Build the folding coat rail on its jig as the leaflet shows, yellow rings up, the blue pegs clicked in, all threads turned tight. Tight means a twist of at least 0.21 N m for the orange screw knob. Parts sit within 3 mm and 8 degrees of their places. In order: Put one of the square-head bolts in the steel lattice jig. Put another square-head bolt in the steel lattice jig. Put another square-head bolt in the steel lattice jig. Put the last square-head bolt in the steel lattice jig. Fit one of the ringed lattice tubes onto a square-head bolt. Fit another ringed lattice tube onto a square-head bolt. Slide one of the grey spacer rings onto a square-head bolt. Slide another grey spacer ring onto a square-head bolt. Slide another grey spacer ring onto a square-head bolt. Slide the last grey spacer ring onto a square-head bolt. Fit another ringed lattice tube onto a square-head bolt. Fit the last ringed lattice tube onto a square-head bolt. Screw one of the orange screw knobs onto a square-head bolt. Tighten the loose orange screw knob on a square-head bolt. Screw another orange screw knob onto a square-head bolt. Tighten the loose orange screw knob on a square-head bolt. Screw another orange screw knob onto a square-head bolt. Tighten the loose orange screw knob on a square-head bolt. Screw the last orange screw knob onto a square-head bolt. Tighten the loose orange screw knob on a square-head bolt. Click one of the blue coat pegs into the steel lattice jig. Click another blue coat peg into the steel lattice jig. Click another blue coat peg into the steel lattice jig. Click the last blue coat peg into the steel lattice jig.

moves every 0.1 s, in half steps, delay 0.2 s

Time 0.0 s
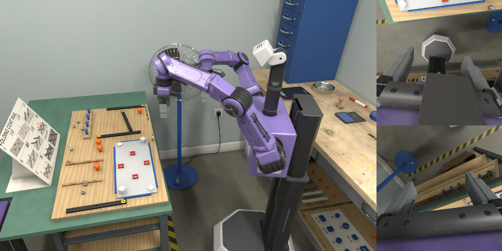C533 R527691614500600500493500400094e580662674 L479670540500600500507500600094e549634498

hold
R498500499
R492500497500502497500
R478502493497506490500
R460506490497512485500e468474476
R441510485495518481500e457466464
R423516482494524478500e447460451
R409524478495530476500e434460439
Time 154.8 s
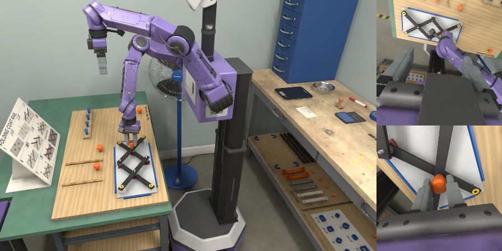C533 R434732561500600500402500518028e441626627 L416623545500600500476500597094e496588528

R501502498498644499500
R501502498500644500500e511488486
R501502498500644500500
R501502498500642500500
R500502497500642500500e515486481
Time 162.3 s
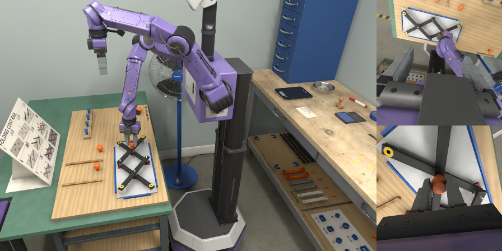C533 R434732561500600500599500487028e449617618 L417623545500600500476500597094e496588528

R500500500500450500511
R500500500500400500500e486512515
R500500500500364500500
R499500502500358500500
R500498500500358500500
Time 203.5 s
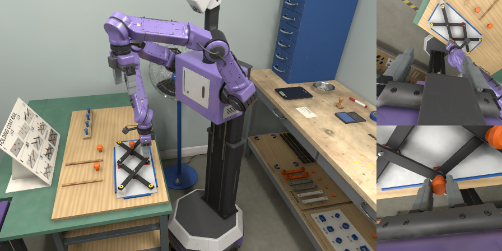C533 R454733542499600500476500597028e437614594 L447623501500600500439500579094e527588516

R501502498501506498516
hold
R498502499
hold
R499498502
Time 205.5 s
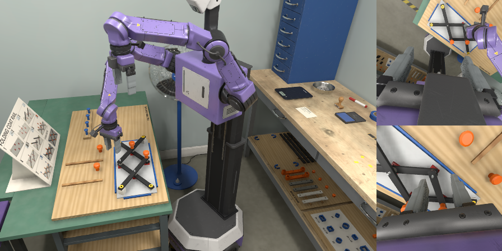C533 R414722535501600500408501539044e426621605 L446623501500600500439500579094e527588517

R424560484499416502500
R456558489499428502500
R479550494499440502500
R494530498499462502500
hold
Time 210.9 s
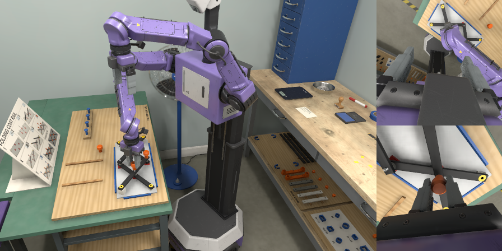C533 R443729517500600499592500461028e431632589 L446624501500600500439500579094e527588516

R500510500500508500500
R500506500500550500500
R501502498500596500500e506498492
R501502498500630500500
R501502498500640500500
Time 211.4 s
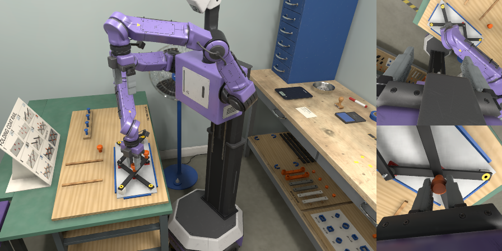C533 R444731517500600500584500446028e431634589 L446623501500600500439500579094e527588516

R501502498500642500500e506494495
R501502498500644500500
R501502498500644500500
R501502498498644499500
R501502498498642499500e505492496
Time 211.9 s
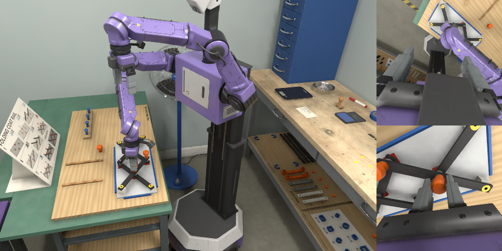C533 R444732517500600500492500400028e432633587 L446624501500600500439500579094e527588516

R500502500498642499500
R501502498500644500500
R501502498500644500500
R500502500500644500500
R498502499498642499500e506492495
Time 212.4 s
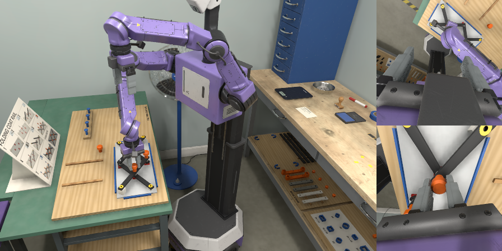C533 R444732517500600500407500464028e433631587 L446623501500600500439500579094e527588517

R498502499498644499500
R500502500500644500500
R500502500500644500500
R500502500500642500500e512488491
R500502500500642500500
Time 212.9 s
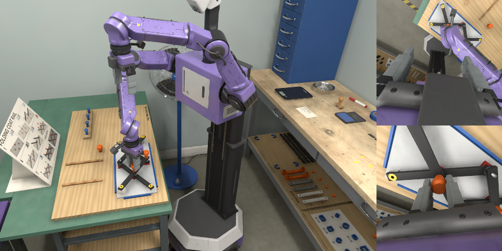C533 R443732517500600500427500568028e435629586 L447623501500600500439500579094e527588516

R500502500500644500500
R500502500500644500500
R500502500500644500500e517486491
R500502500500642500500
R500502500500642500500
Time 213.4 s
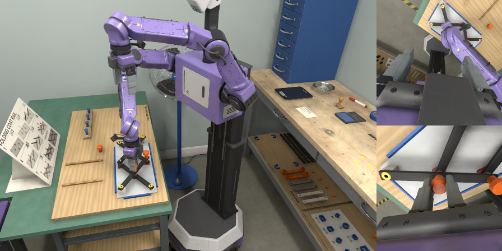C533 R443732517500600500528500596028e437627584 L447623501500600500439500579094e527588516

R500502500500642500500
R500502500499636502500e523482487
R500502500499594502500
R500502500500546500500
R500502500500512500500
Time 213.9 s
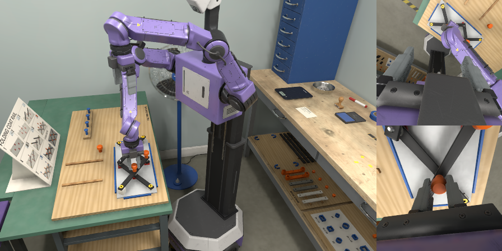C533 R443732517500600500598500520028e442623582 L446623501500600500439500579094e527588516

hold
hold
R501502498500450500511
R501500498500400500500
R501500498500364500500
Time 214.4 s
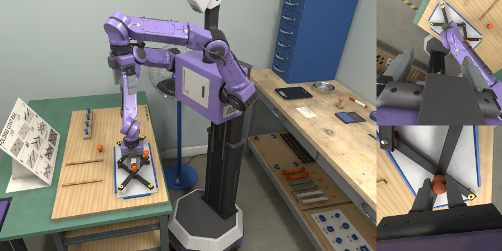C533 R443732517500600500600500509028e443622581 L446623501500600500439500579094e527588516

R500498500500358500500e481514511
R500500500500358500500
R500500500500356500500
R500500500500356500500
R500500500500356500500e490510507
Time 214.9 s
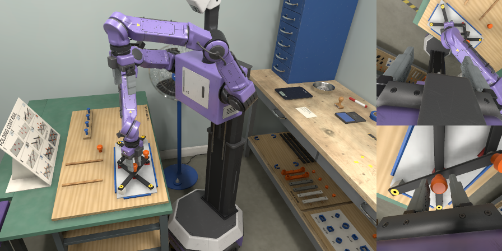C533 R444732517500600500544500590039e439626583 L446623501500600500439500579094e527588516

R500500500500358500500
R500500500500358500500
R500498500500358500500
R500500500500356500500
R500500500500356500500e492510504
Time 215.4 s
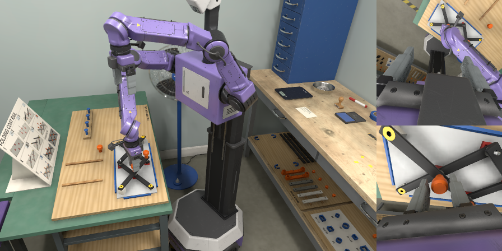C533 R444732517500600500438500579039e436629585 L446624501500600500439500579094e527588517

R500500500500356500500
R500500500500358500500
R500500500500358500500
R500500500500358500500e496506502
R500500500500356500500
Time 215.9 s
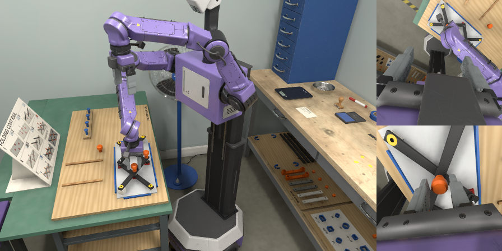C533 R444732517500600500402500479039e434631587 L446624501500600500439500579094e527588516

R500500500500356500500
R502500501500358500500
R500500500500358500500
R502500501500358500500e498504499
R500500500500356500500
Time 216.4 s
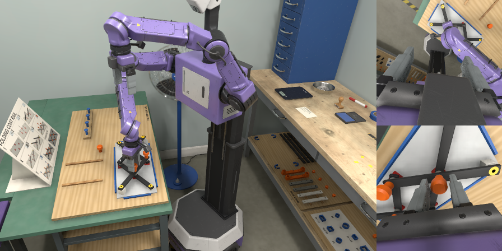C533 R444732517500600500475500403039e432633588 L446624501500600500439500579094e527588516

R500500500500356500500
R500500500500356500500
R500500500502366501500
R500500500502408501500
R500500500500462500461
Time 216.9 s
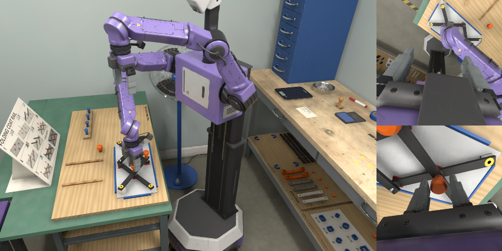C533 R444732517500600500576500435039e431634588 L446624501500600500439500579094e527588516

R500500500500536500500e503494500
R500500500500596500500
R502500501500632500500
R502502501500642500500
R502502501500642500500e504494498
